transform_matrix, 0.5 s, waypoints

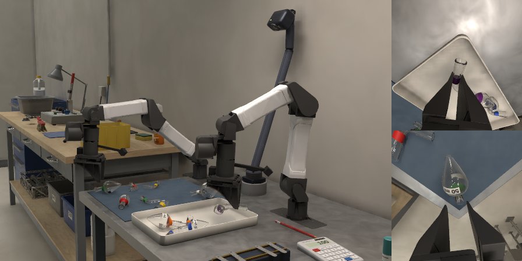R 517 -287 908, 7 -3 -100, 58 81 1, 37. L 261 242 909, 2 -4 -100, 74 68 -1, 13. Camera 1057 1299 1331, -51 -85 -14, -85 52 1
right matrix: -0.811 0.581 0.066 0.517 0.581 0.814 -0.029 -0.287 -0.071 0.015 -0.997 0.908; gripper: 0.037
left matrix: -0.675 0.737 0.020 0.261 0.736 0.675 -0.037 0.242 -0.040 -0.010 -0.999 0.909; gripper: 0.013

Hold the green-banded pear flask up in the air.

right matrix: -0.810 0.582 0.065 0.518 0.581 0.813 -0.043 -0.290 -0.078 0.002 -0.997 0.906
left gripper: 0.008
